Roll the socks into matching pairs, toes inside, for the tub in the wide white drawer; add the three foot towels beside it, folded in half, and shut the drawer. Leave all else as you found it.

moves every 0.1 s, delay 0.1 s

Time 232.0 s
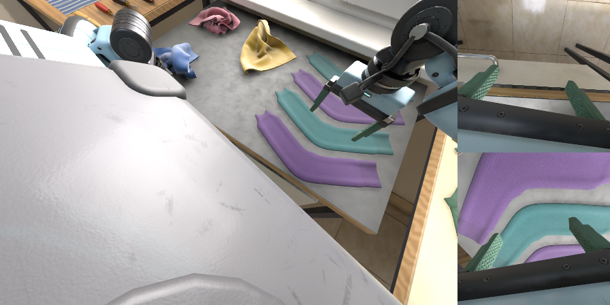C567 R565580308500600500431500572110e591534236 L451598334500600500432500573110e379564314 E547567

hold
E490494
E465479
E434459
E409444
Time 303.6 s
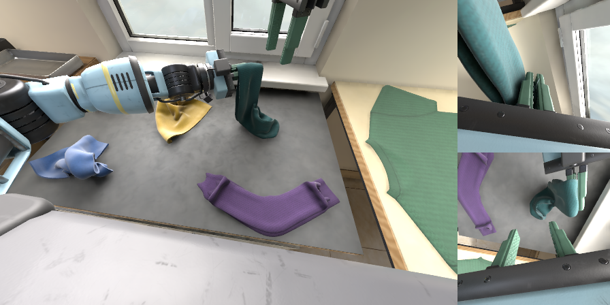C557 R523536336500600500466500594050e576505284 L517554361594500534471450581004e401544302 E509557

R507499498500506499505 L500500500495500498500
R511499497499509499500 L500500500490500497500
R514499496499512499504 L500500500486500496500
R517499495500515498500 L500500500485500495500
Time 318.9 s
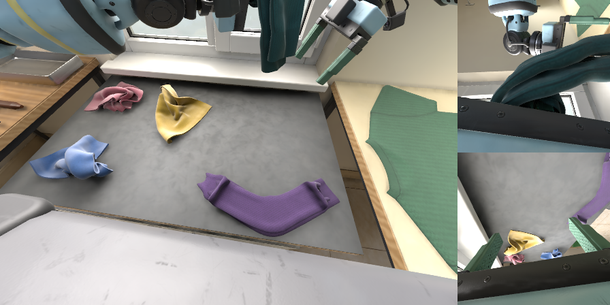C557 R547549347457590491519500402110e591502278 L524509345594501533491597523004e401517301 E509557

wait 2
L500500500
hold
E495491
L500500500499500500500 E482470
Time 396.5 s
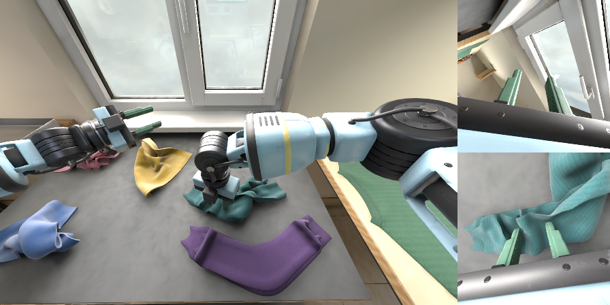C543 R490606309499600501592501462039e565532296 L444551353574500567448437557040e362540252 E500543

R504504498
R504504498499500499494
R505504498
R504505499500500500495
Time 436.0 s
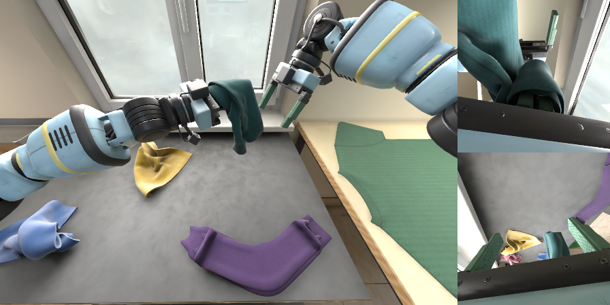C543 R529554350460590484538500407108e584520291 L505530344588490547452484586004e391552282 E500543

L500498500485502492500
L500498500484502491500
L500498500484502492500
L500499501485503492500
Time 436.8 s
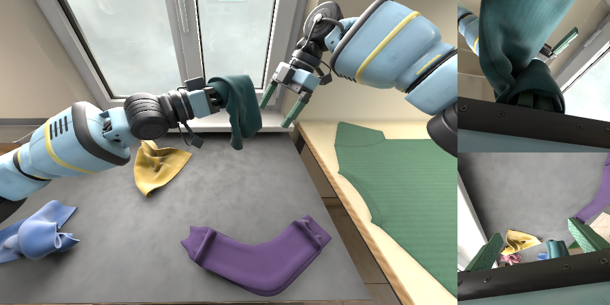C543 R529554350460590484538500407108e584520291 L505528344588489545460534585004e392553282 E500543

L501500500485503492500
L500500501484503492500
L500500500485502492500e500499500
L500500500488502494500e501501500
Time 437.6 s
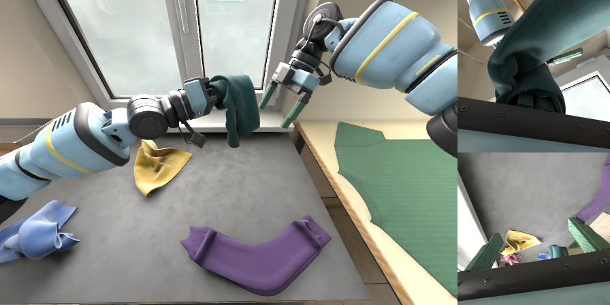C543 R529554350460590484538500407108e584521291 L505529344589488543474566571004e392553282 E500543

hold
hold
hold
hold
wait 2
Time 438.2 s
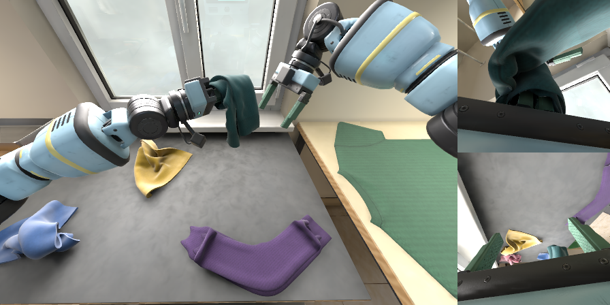C543 R529554350460590484538500407108e584521291 L505529344589488543474565571004e392553282 E500543

L500500500496500498500e500501500
L501500499493501497500
L501501499490502495500
L501501499486502494500
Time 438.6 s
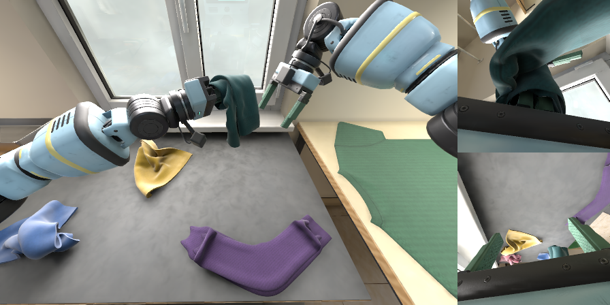C543 R529554350460590484538500407108e584521291 L506529344589489543477571567004e392553282 E500543

L501501499484503493500
L501501498484503493500
L500501499484503493500
L501502499483503493500e503510499
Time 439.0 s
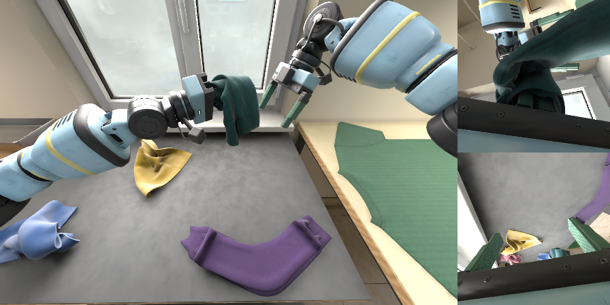C543 R529554350460590484538500407108e584521291 L506529343590489542488586549004e392554282 E500543

L500502499484502493500
L501503499484502493500
L501502499484503492500
L501502499484503493500
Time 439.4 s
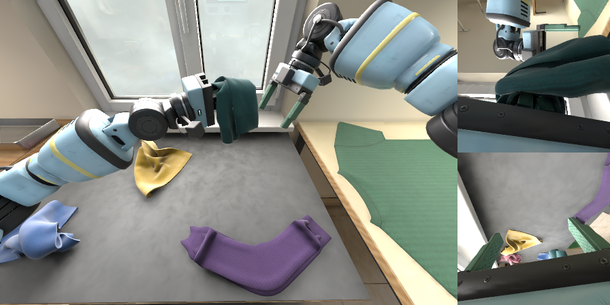C543 R529554350460590484538500407108e584521291 L506530343591490541499596526004e394559282 E500543

L501503499484502493500
L501503499484502493500e500501500
L500503499484503493500
L500502499484503493500
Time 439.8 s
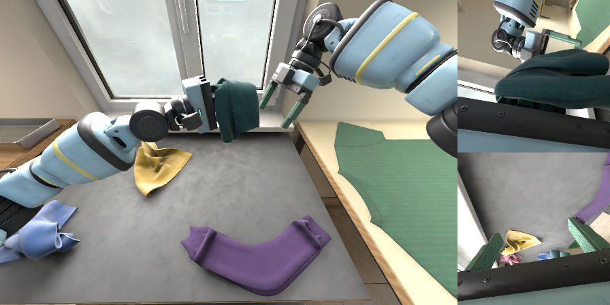C543 R529554350460590484538500407108e584521291 L507532342591489540511599502004e394560282 E500543

L501503499483502494500
L501503499483502494500
L500503499484503493500
L500504499484503493500
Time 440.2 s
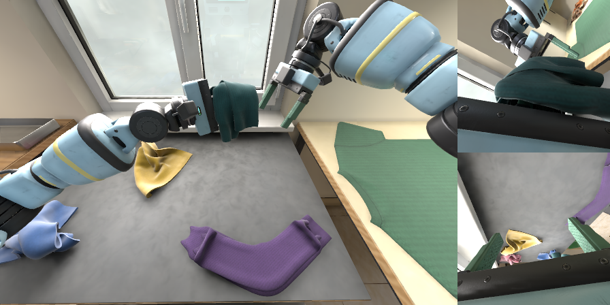C543 R529554350460590484538500407108e584521291 L507533342592490539520595477004e394561282 E500543

L501503500484502493500
L501504499484502494500
L501504499484502494500
L500504500483502493500
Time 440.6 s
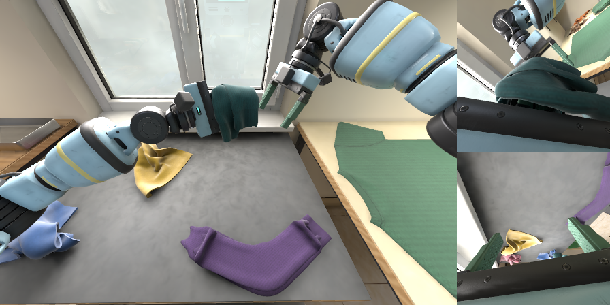C543 R529554350460590484538500407108e584521291 L507535342592490538529582451004e394562281 E500543

L500504500483502493500
L501504499484503494500e499499500
L501504499484503494500e499498500
L500504500484502494500e499500499
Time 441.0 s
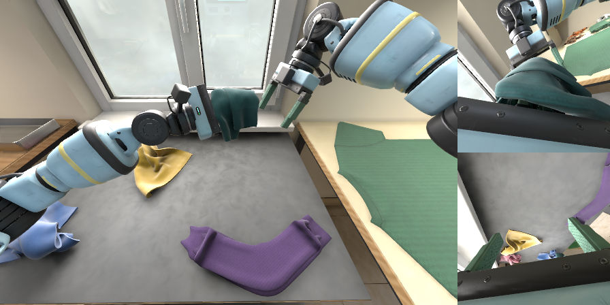C543 R529554350460590484538500407108e584521291 L507536341593490537533567434004e394563281 E500543

L500505499483502494500e499501499
L500505499483502494500
L501504500484502494500
L501504500484502494500
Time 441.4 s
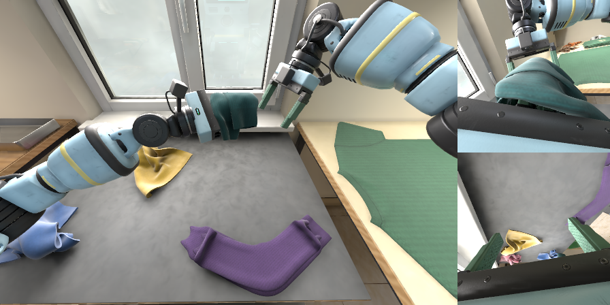C543 R529554350460590484538500407108e584521291 L507538341593491536536545418004e394563281 E500543

L501505499483502493500
L500505499483502493500
L500505499484502494500
L500505500484502494500
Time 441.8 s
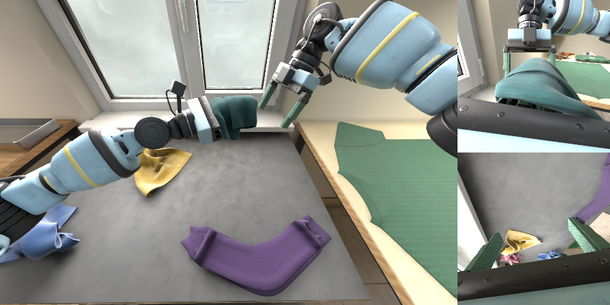C543 R529554350460590484538500407108e584521291 L508541341593491535537516408004e394564280 E500543

L500505500483502494500
L501505500483502494500
L500505499484502494500
L500506499484502494500
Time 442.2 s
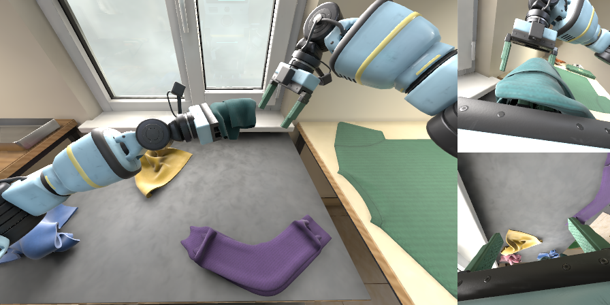C543 R529554350460590484538500407108e584521291 L508543341593491535534489406004e394564280 E500543

L500506500483502494500
L501506500483502494500
L501506499484502494500
L500506499484502494500
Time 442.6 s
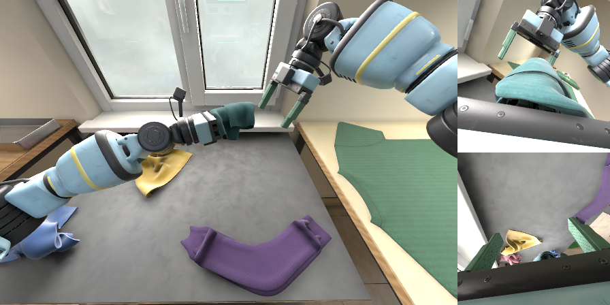C543 R529554350460590484538500407108e584521291 L508545340593491534530467411004e394565280 E500543

L500505500483502494500
L500505500483501494500
L500506500484501494500e498496500
L500507500483502494500
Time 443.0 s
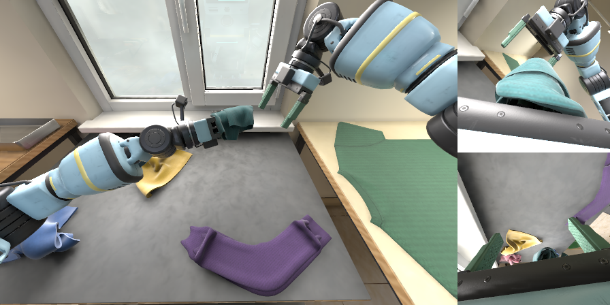C543 R529554350460590484538500407108e584521291 L508548340593491534523443421004e394566280 E500543

L500506500483502494500
L500507499483502494500
L500507500484501494500
L500507500484501494500
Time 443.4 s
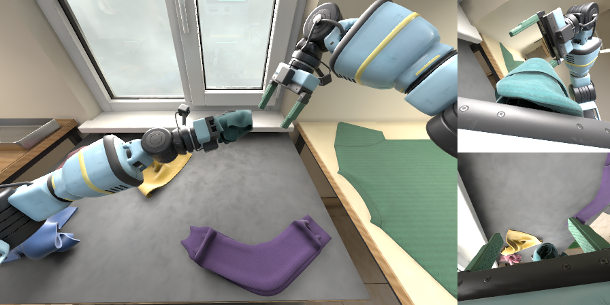C543 R529554350460590484538500407108e584521291 L508551340593490534514421440004e393566279 E500543

L500507500483502494500
L500506500484502494500
L500505499488501496500
L500503499492501497500
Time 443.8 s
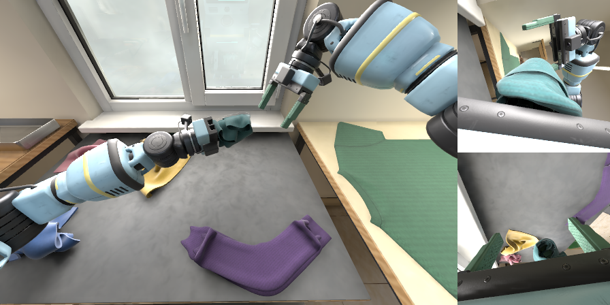C543 R529554350460590484538500407108e584521291 L508553340593490534506410458004e394568279 E500543

L500501500
L500500500498500500500
hold
L500500500500500500500
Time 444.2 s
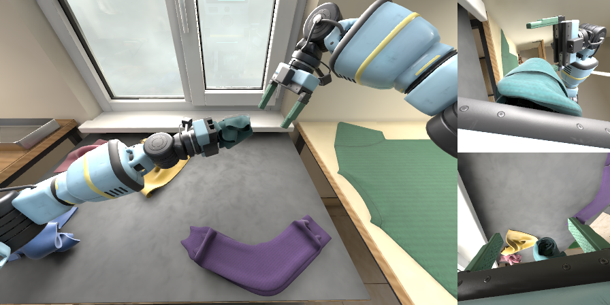C543 R529554350460590484538500407108e584521291 L508554340593490534504407463004e394568279 E500543

hold
hold
hold
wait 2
R498501497500501498500 L500499500505499502500
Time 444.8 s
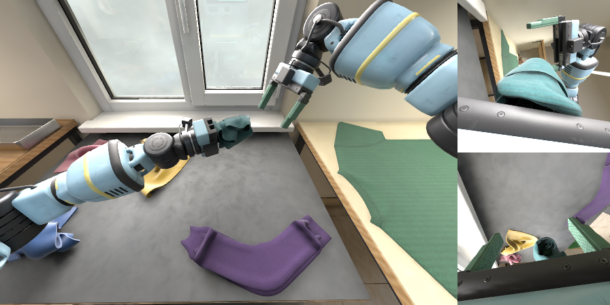C543 R529554350460590484538500407108e584521291 L508554340594490534504407463004e394568279 E500543

R496503493501501496500 L500499500511499504500
R494504490503501493500 L500500500513499505500
R492505488504501491500 L500501500513499504500
R489506486504501490500 L500500500513499504500
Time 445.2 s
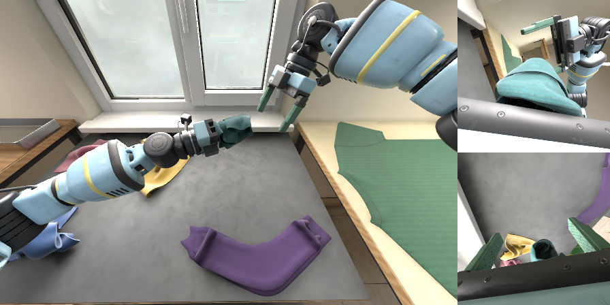C543 R527556346469594488536500407108e586519290 L508554340594490534511416447004e394569278 E500543

R488507486504502489500 L500500500513498505500
R488507488504502489500 L500499500514498505500
R487507491504501489497 L500500500514499505500
R486509492503501490500 L500500500513499505500
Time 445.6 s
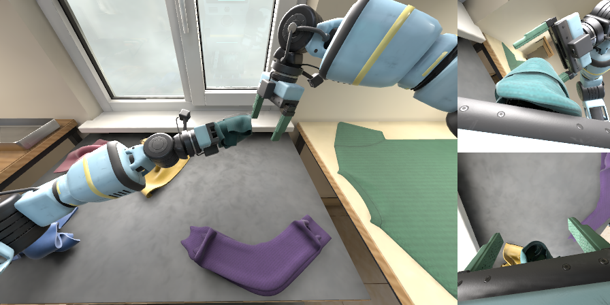C543 R522558342483598494534500406108e585516289 L508554340593490534517428433004e394569278 E500543

R485509493503500491497 L500500500513499504500
R485509494503500493500 L500500500513499504500
R486508496502500494500 L500500500513499505500
R489507498502500495500 L500499500508499503500
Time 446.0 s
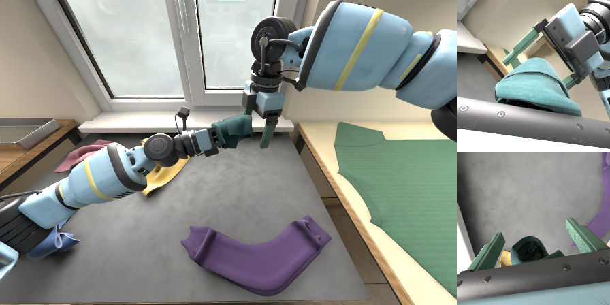C543 R516562339495600498534500406101e579514290 L508554340594490534523444420004e395572278 E500543

R491505499501500496500
hold
hold
hold
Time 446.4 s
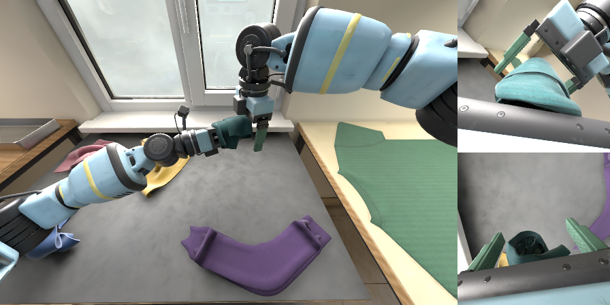C543 R513564338500600500534500406101e574514291 L508554340593490534524448418004e395572278 E500543

hold
R500500500500500500497 L500500500501500500510
R499500500 L500500500501500500505
R499500501500499500497 L500500500500500500507
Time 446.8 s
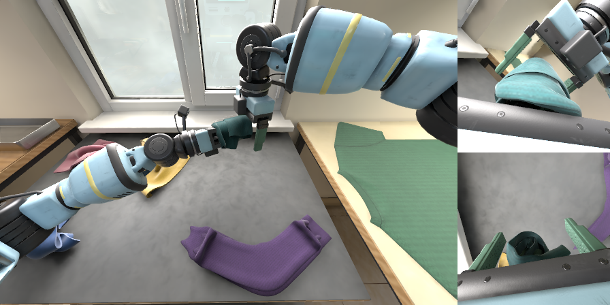C543 R513564338500600500534500406098e574514291 L508554340593490534524448418008e395572277 E500543

R499500501 L500500500
R499500501501500500497
R498499501
R499499501500500500497 L500500500500500500497
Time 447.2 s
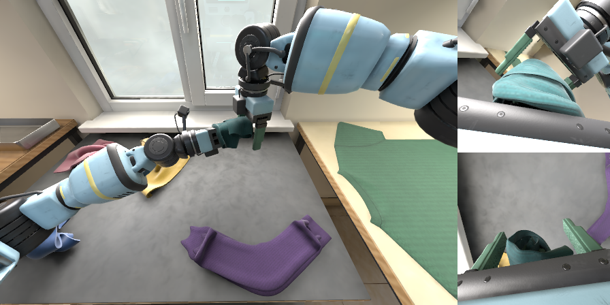C543 R512564339500600500534500406092e573514291 L508554340593490534524448418013e395572277 E500543

R499499501
R499500501500500500497 L500500500500500500497
hold
R499500500500500500497 L500500500500500500503
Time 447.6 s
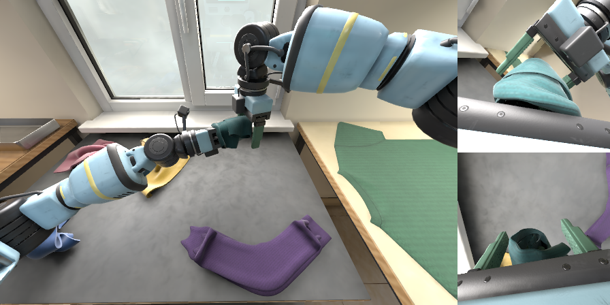C543 R512564339500600500534500406086e573514291 L508554340593490534524448418006e395572277 E500543

hold
R500500500500500500497
hold
R500500500500500500497
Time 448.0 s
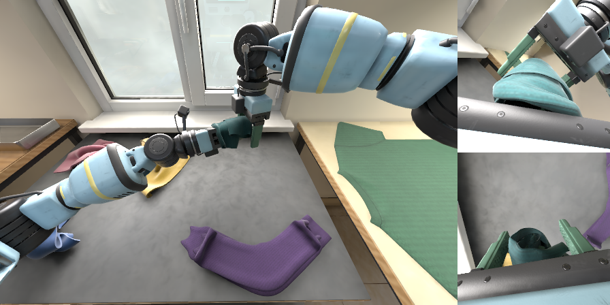C543 R512564339500600500534500406080e573514291 L508554340593490534524448418007e395572277 E500543

hold
R500500500500500500497
hold
R500500500500500500497
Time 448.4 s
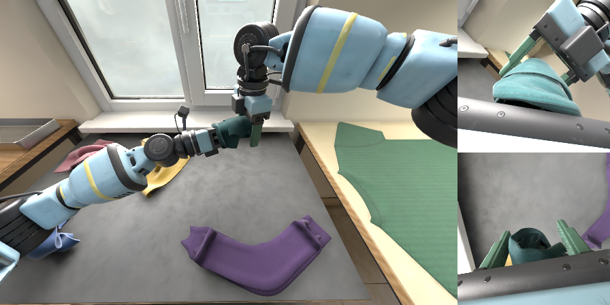C543 R512564339500600500534500406074e573514291 L508554340593490534524448418007e395572277 E500543

hold
R500500500500500500497
hold
R500500500500500500497
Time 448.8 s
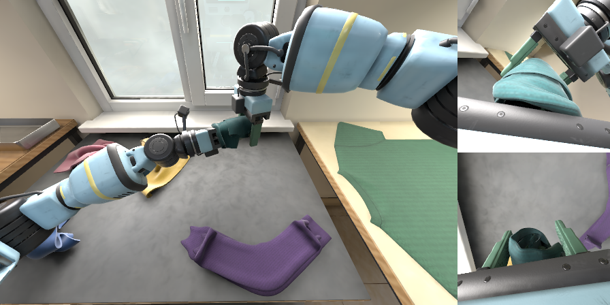C543 R512564339500600500534500406068e573514291 L508554340593490534524448418007e395572277 E500543

hold
R500500500500500500497
hold
R500500500500500500497
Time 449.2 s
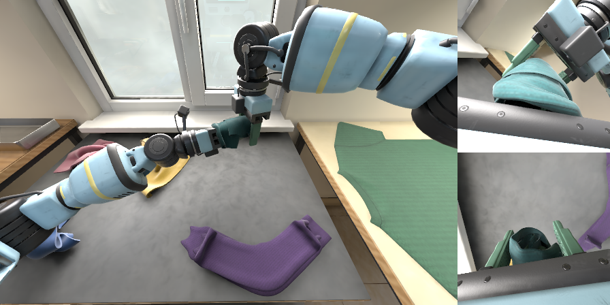C543 R512564339500600500534500406062e573514291 L508554340593490534524448418007e395572277 E500543

hold
R500500500500500500497
hold
R500500500500500500497
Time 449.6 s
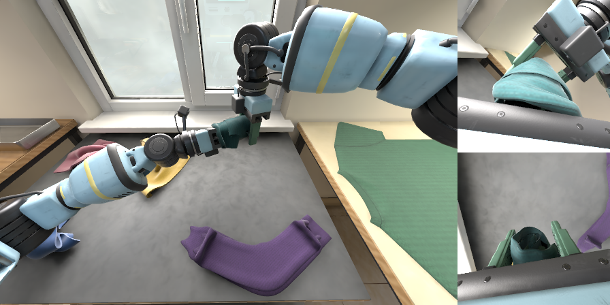C543 R512564339500600500534500406056e573514291 L508554340593490534524448418007e395572277 E500543

hold
R500500500500500500497
hold
R500500500500500500497
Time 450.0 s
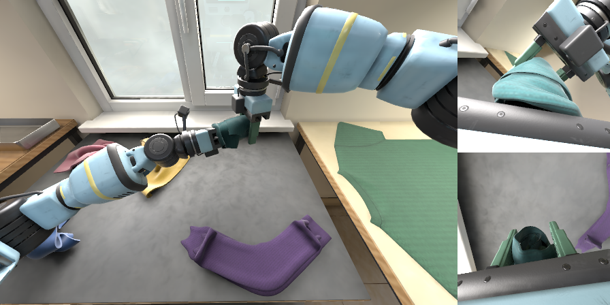C543 R512564339500600500534500406050e572514291 L508554340594490534524448418007e395572277 E500543

hold
hold
R500500499500499500497
hold
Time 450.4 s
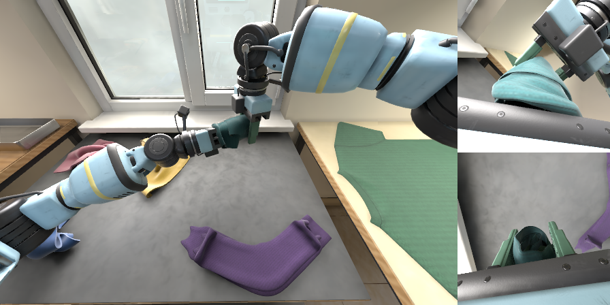C543 R512564339500600500535500406045e572514292 L508554340594490534524448418007e395572277 E500543

R500500499500500500497
hold
R500500499500500500497
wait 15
L499500502500499500504
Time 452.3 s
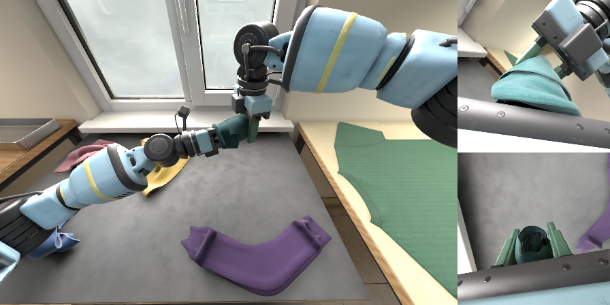C543 R512564339500600501534501406042e572514291 L508554340594490533524448418006e395572277 E500543

hold
hold
L498500502
L497500501
L496500501
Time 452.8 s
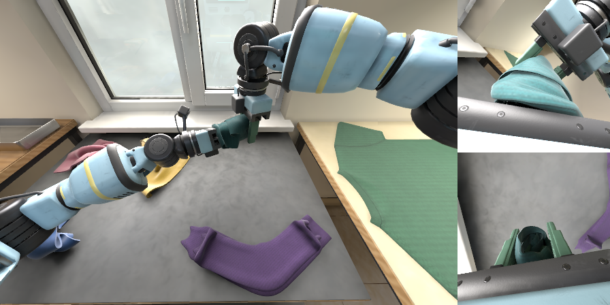C543 R512564339500600500534500406042e572514292 L508554339594490533524448418008e395572277 E500543

hold
R500500499500500500497 L497501502
L497501501
R500500499500499500497 L497500501
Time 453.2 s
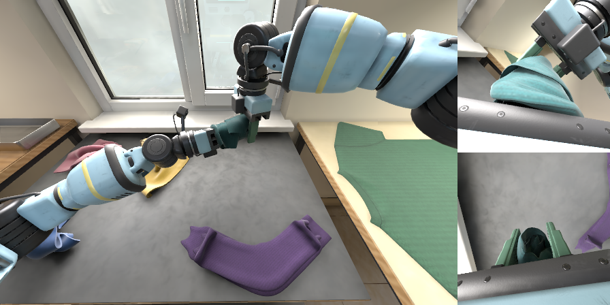C543 R512564339500600501534501406039e572514292 L507554339594490534524448418010e394572276 E500543

R500500499 L498500500
R500500499500500500497
hold
R500500500500500500497
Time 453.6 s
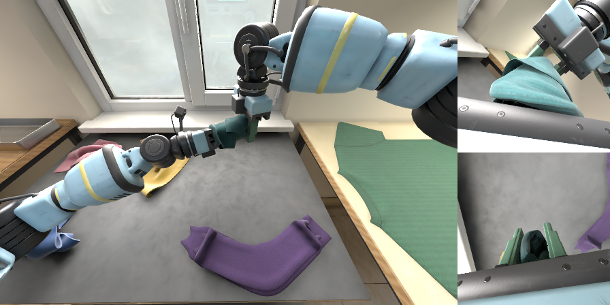C543 R512564339500600501535500406033e573514291 L506554339593490534524448418010e393572276 E500543

hold
R500500500500500500497
hold
R500500500500500500497
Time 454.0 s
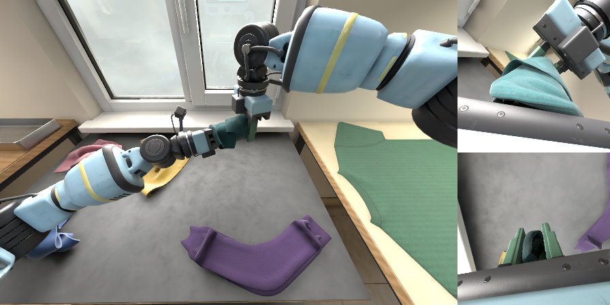C543 R512564339500600501535500406027e573514291 L506554339593490534524448418010e393572276 E500543

hold
R500500500500500500497
hold
R500500499500500500497
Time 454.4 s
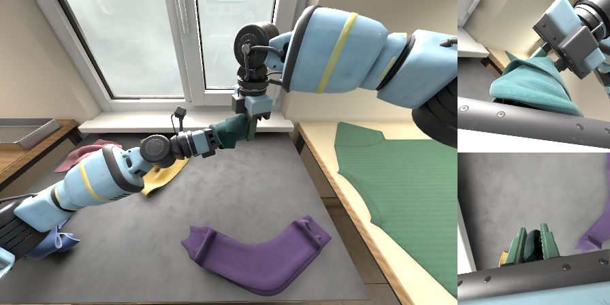C543 R512564339500600501534501406022e573514291 L506554339593490534524448418010e393572276 E500543

hold
R499500500500500500497
hold
R500500500500500500497
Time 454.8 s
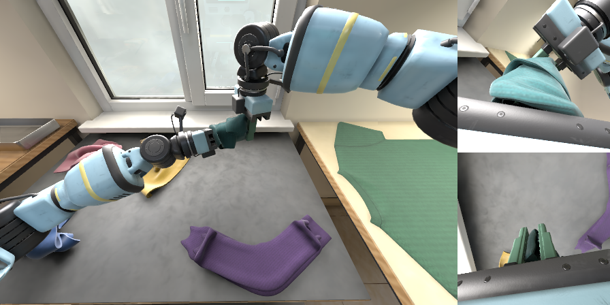C543 R512564339500600501534501406016e573514291 L506554339593490534524448418010e393572276 E500543

hold
R500500500500500500497
hold
R499500499500499500497
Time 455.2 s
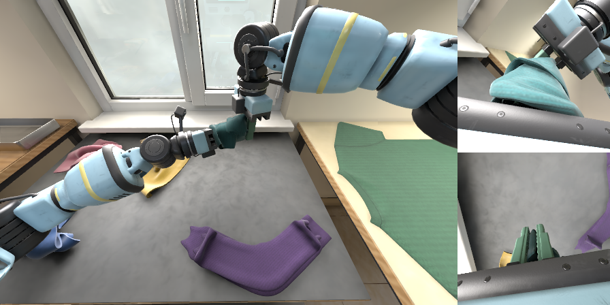C543 R512564339500600501534501406011e573514291 L506554339593490534524448418010e393572276 E500543

R500500499500499500515
R500500500
hold
hold
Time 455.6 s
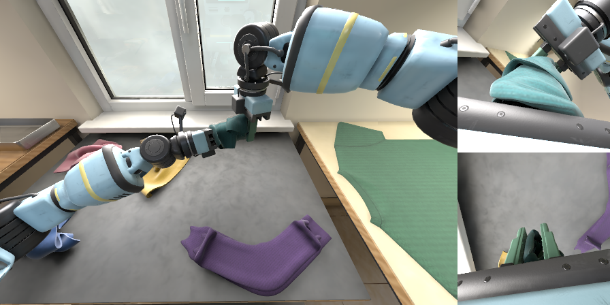C543 R512564339500600501535500406026e573514291 L506554339593490534524448418010e393572276 E500543

R500500500500500500520
hold
hold
hold
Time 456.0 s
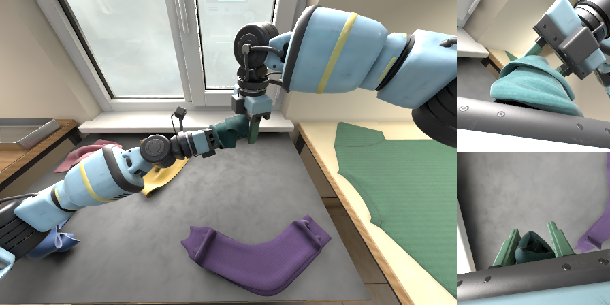C543 R512564339500600501535500406046e573514291 L506554339593490534524448418010e393572276 E500543

R502500501500500500523
R505500502e502497499
R513500505500501500528
R524500509
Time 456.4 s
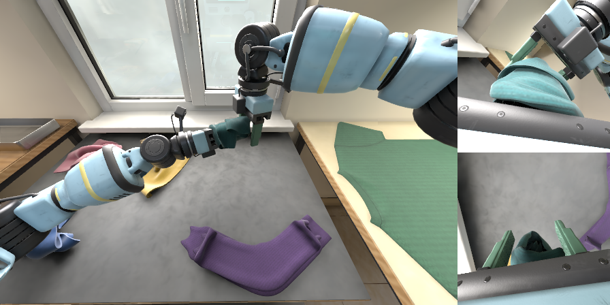C543 R513564340500600500535500406069e573513291 L506554339593490534524448418010e393572276 E500543

R526500510499500501508 L500501500501500503500
R517501507498500504500 L500502500504501507500
R509501504498500505500 L500503500506501509500
R506502504498500505500 L500505500506501511500
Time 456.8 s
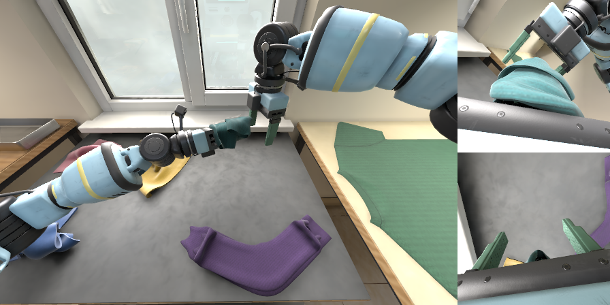C543 R522564343496600499534500406091e580515290 L506555339594495533527453416010e392567278 E500543

R505503504498500506503 L500506499506502511500
R504505504498500507500 L499507499507502511500
R503506503498500506500 L499509500507501512500
R503506502498500506500 L498509500507501512500
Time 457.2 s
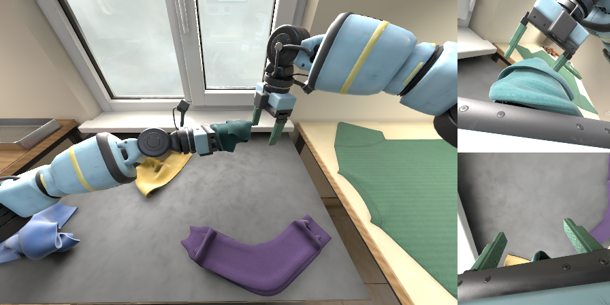C543 R524565345488599496534500406094e583517290 L506557339595506531531465412010e390560280 E500543

R503506502498500506503 L498511499506502511500
R502508502498500506500 L498512499506502511500
R500509502498500506500 L498512500507501512500
R501510501497500506500 L498513500507501512500
